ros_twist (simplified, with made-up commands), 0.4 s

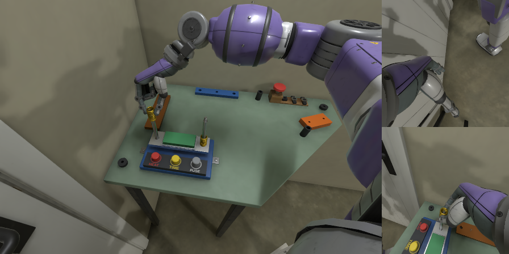R 489 -158 973, -30 31 -90, 71 70 0, 6, tips 16 32 124, 16 62 125, 7 45 62, -10 43 56. L -34 331 403, -62 17 -76, -78 -7 62, 96, tips 15 12 123, 21 -106 124, 4 -106 125, -13 -107 122. Base. Head -36 50. Camera 149 -45 1307, 52 -38 -77, -59 -81 0

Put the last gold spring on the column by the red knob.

right_twist: {linear: {x: 0.000, y: 0.000, z: -0.148}, angular: {x: 0.00, y: 0.00, z: 0.00}}
right_gripper: {position: 0.000}
right_thumb: {thumb_x: 0.000, thumb_y: 0.000, thumb_z: 0.000}
right_index: {index_x: 0.000, index_y: 0.000, index_z: 0.000}
right_middle: {middle_x: 0.000, middle_y: 0.000, middle_z: 0.000}
right_ring: {ring_x: 0.000, ring_y: 0.000, ring_z: 0.000}
left_twist: {linear: {x: 0.000, y: 0.000, z: 0.000}, angular: {x: 0.00, y: 0.00, z: 0.00}}
left_gripper: {position: 0.096}
left_thumb: {thumb_x: 0.000, thumb_y: 0.000, thumb_z: 0.000}
left_index: {index_x: 0.000, index_y: 0.000, index_z: 0.000}
left_middle: {middle_x: 0.000, middle_y: 0.000, middle_z: 0.000}
left_ring: {ring_x: 0.000, ring_y: 0.000, ring_z: 0.000}
cmd_vel: {linear: {x: 0.000, y: 0.000}, angular: {z: 0.000}}
head: {pan: 0.00, tilt: 0.00}
